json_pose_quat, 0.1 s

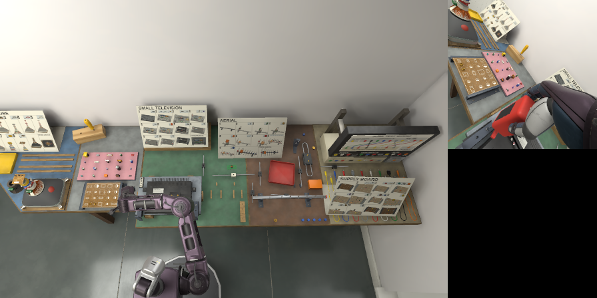R 475 209 1043, 0 -1 -100, 93 37 -1, 36, tips 13 15 105, 18 63 105, 5 63 105, -10 63 102, -24 59 92. Base. Camera 51 -251 2472, 43 -2 -90, -3 -100 1
{"arm": {"position": [0.475, 0.209, 1.043], "rotation": [0.002, 0.560, 0.828, -0.008], "gripper": 0.036, "thumb": [0.013, 0.015, 0.105], "index": [0.018, 0.063, 0.105], "middle": [0.005, 0.063, 0.105], "ring": [-0.010, 0.063, 0.102], "little": [-0.024, 0.059, 0.092]}, "base": [0.000, 0.000, 0.000]}

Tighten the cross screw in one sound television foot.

{"arm": {"position": [0.475, 0.210, 1.043], "gripper": 0.021, "thumb": [0.015, 0.050, 0.092], "index": [0.017, 0.043, 0.100], "middle": [0.004, 0.052, 0.102], "ring": [-0.010, 0.058, 0.101]}}
